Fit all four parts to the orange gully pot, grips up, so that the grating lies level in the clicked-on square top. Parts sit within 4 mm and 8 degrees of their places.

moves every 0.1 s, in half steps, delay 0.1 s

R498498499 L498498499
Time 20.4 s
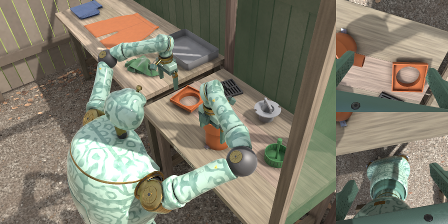C543 R526734467500600500559501419110e541691397 L481731552499600500442500582110e412694562

R498494499 L498492499
R496480498e493482496 L496480498e494472490
R495464497501500498500e487464495 L497464496501500498500e490452484
R496450495e485454494 L496448495e491442482
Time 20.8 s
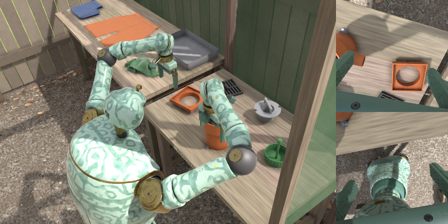C543 R526731467500600500559501419110e540690396 L481728552499600500442500582110e412692561

R497446496e484452496 L495446497e494442481
R500454500e486454497 L500456500e497448485
R500460500e486456497 L502460501e498452487
R500460500e486456497 L500458500e498454487
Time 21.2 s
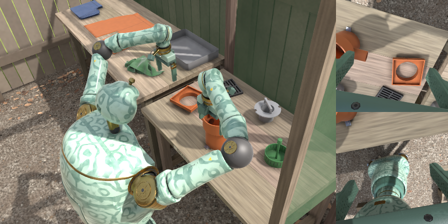C543 R525720466500600501558500419110e536679395 L481718552500600500442500582110e410679557

R498460499e488458498 L498458499e499456488
R500460500e489458499 L500462500e499458488
R502464501e488458501 L502464501e501458489
R502472501499500502500e491462500 L502470501e500462491
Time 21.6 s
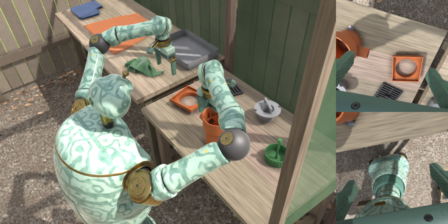C543 R525711466500600501558500419110e534670395 L481709552500600500442500582110e410669554

R502484501e496476500 L500484500500500500500e502476496
L500498500e503490499
Le502500501
R500500500 L500498500
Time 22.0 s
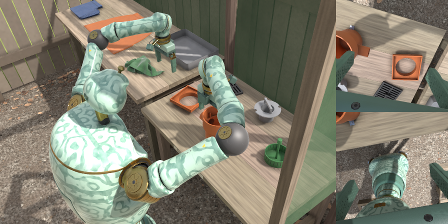C543 R526709467499600500559500419110e532664395 L481706552500600500442500582110e410664553

L498496499500500500500
hold
B500501498
B501504491
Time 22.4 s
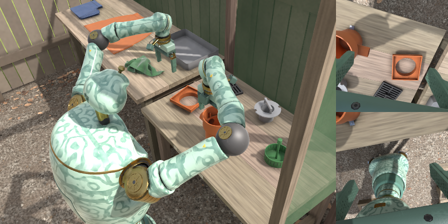C543 R526709467499600500558500419110e532665395 L481706552500600500442500582110e410664553

B503508482
B504512473
B505515464
B507519456
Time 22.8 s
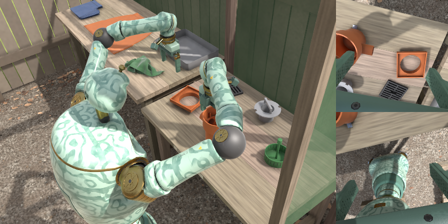C543 R527709464499600500553501415110e530665392 L488706552500600500448500585110e415664557

B508522449
B509525442
B510527436
B512529430
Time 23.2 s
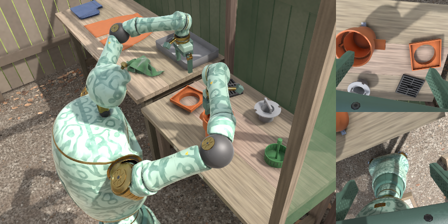C543 R528709456500600500539501408110e520665385 L504706549500600500462500593110e433664565

B513531426
B513533422
B513534421
B513534419
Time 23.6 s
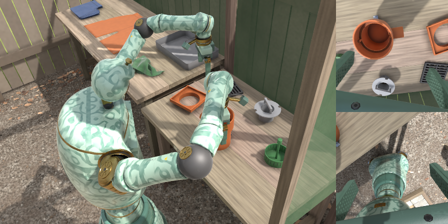C543 R529709444500600500517501401110e505665377 L527706540499600500484500599110e460664572

B514534419
B514534419
B513533421
B512532424
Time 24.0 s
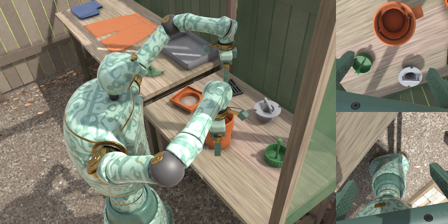C543 R526709432500600501492501400110e487665373 L548706526500600500509500600110e490664573

B512531428
B511529433
B510526438
B509523444
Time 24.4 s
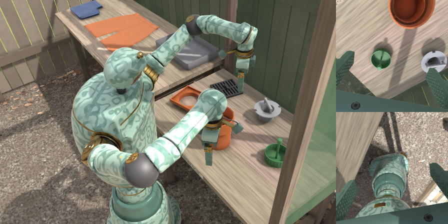C543 R521709422500600501471501404110e470665373 L563706509500600500530500595110e517664567

B508520452
B506517460
B505514468
B503511476
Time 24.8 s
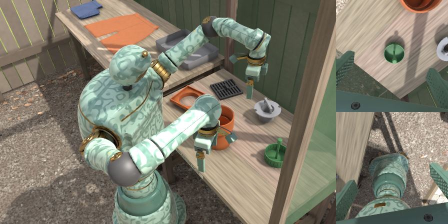C543 R517709416500600501458501409110e459665375 L570706497500600501543500590110e535664560

B502507485
hold
hold
hold
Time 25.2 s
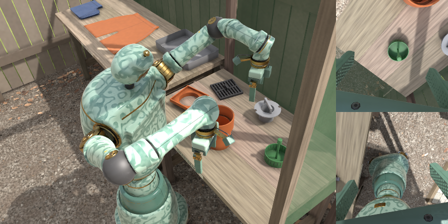C543 R516709415500600501454500411110e455665376 L572706493500600500546500589110e540664557

hold
hold
L511522501500498500460
L525546500500494500460
L538568500500492500460
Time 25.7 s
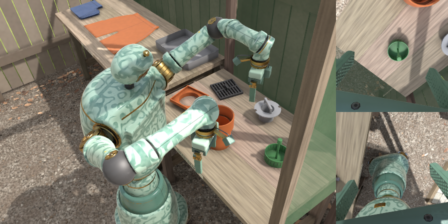C543 R516709415500600501455501411110e455665376 L573708493500600500546500589108e541665557

L546580502500490500479
L548586503500490500500
L546586502499490497500
L547586500499490497500
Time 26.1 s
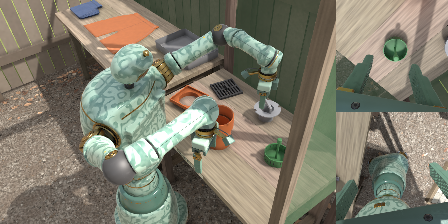C543 R516709415500600501455500411110e455665376 L582725493499600501540500592056e546674556

L549586501498490499500
L549586501500490500500
L546586502501490498500
L547586500499490497500
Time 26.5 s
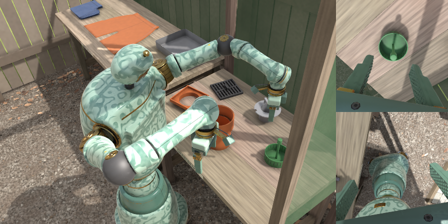C543 R516709415500600501454500411110e455665376 L593744494499600500533500595056e550685552

L547586500499490497500
L546586502499490497500
L542582502498490499500
L528568499498492499500
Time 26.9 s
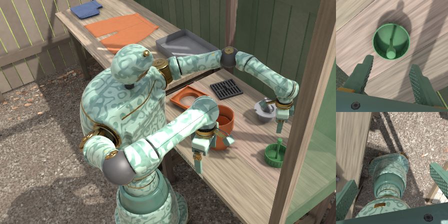C543 R516709415500600501454500411110e455665376 L603763494500600500526500597056e553697545

L512550499499494497500
L503524499
L500506500
hold
